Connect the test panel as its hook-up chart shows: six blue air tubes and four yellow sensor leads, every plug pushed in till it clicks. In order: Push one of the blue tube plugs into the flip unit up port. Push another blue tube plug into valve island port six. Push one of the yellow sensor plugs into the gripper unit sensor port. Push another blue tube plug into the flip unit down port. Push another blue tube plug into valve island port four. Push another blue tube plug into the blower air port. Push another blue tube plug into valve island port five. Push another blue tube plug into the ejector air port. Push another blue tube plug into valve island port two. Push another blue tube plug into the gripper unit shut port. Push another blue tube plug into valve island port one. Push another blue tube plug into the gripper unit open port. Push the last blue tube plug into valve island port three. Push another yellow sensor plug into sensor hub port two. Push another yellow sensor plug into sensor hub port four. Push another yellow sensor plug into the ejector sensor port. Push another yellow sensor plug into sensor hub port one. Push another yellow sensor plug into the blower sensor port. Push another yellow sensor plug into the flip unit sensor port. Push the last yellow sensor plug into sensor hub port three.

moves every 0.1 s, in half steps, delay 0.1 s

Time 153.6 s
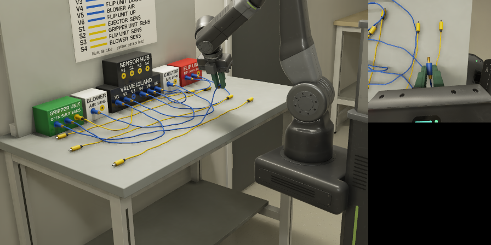C520 R525624675519591536589500454012e566508612

R436498509501464502500
R439500509501464502500
R437500510500462500500
R437500510498462501500
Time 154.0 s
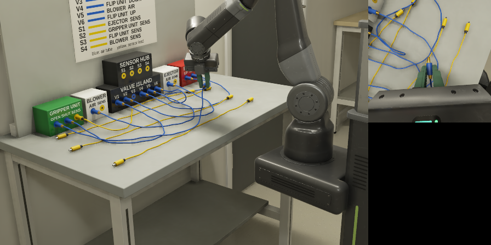C520 R511624677509591540598500480012e561509613

R436498509498462501500
R438498508501462502500
R438498508501462502500
R439500509500462500500
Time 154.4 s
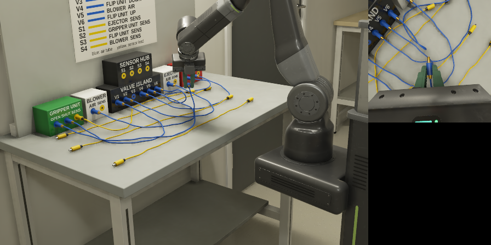C520 R497624679497591541600500508012e556511615

R439500509500462500500
R437502510501462502500
R437502510501462502500
R438506512500462500500
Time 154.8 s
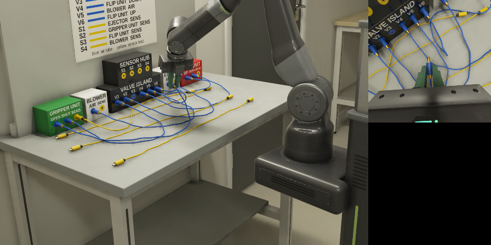C520 R483625681486591538593500536012e550513617

R441512513498464501500
R443518514498464501500
R450526517500462500500
R455536521501462502500
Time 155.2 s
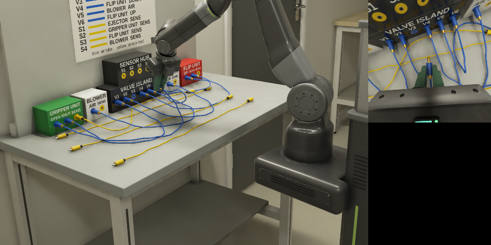C520 R470628684476592532580500560012e543517621

R455546530501468502500
R453548538500474500500
R456534536500484500500
R466516529
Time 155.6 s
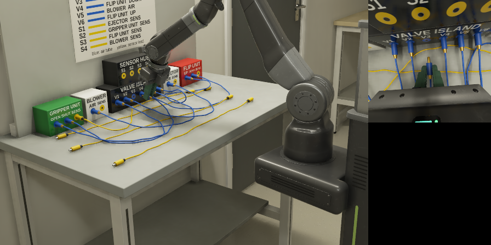C520 R460638691470592526565500576012e533524629

R483502514
R496498505
hold
hold
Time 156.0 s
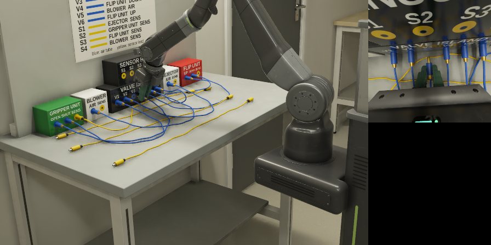C520 R456639694469591526564500577012e529528632

R494498506499498498500
R486498512496498498500
R482500517496498498500
R484498516499500498500
R486498515
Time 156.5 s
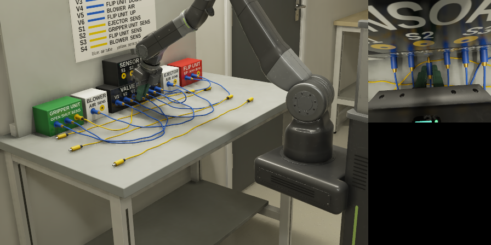C520 R453639697470592524563500577012e527530633

R485498513
R482498517
R482498517
R483498514
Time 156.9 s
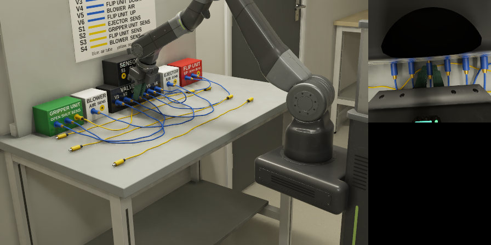C520 R451639699472593523563500577012e524532635

hold
R498498504
R505498497
R507498496
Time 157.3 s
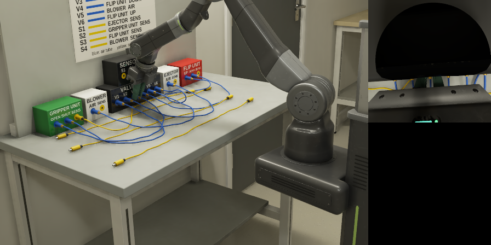C520 R450639700472593524563500577012e524533635

hold
hold
R505496497500500500514
hold
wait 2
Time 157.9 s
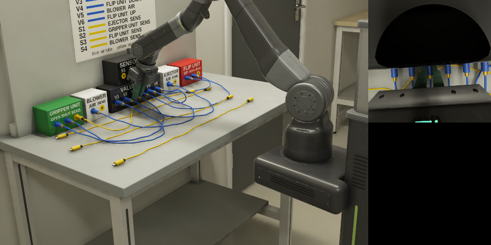C520 R450639700470592524563500577012e525532635

hold
R503498498
R503498498
R513488490
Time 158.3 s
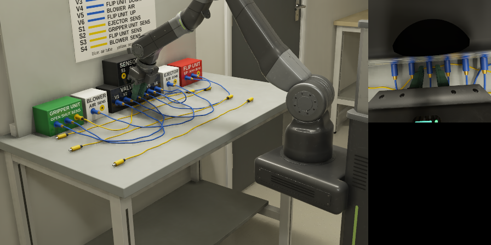C520 R451639699470592524563500577026e525532635

R527474478500502500500
R543458466500508500500
R553450461498516501500
R553454468497526499500
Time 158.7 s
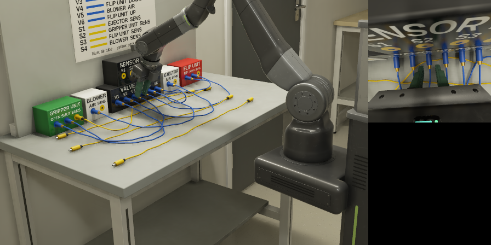C520 R456634695471592525565500576026e530527631

R545466479497534499500
R542472490497538499500
R543474494497538499500
R544474500497538499500
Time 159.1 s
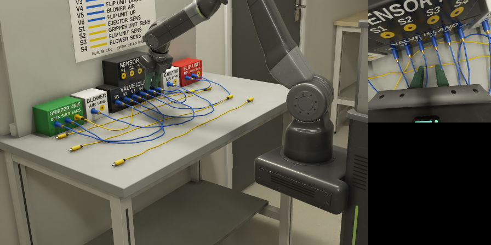C520 R466626690477593529581501559026e538520625

R542478506496538500500
R544480512496538500500
R542484518497538499500
R541486523498538501500
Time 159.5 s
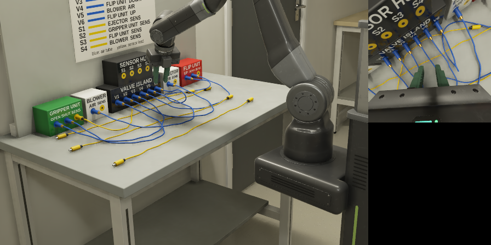C520 R475622691486594532594503534026e543517623

R540490526498538501500
R538492531498538501500
R538494534498538501500
R533498534498538501500
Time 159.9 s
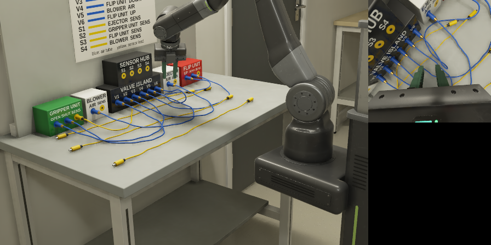C520 R483620697495594533600504505026e545517625

R531498535497538502500
R531498535497538502500
R534498536499538503500
R532500537499536503500
